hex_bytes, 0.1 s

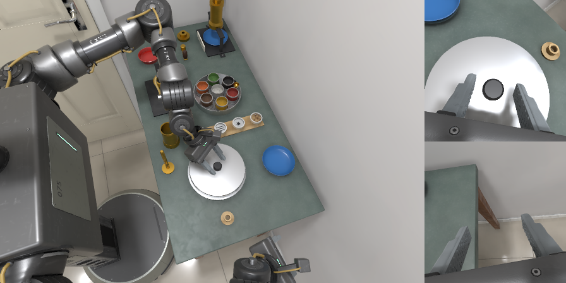R 206 701 27, 58 77 28, 44 0 -90, 70. L 32 763 303, 52 78 -35, -55 0 -84, 52. Base. Camera 1697, 2 89 45, 100 -2 0

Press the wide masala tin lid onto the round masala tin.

8008008008008008005C77DB80382D8008008008D0800800800
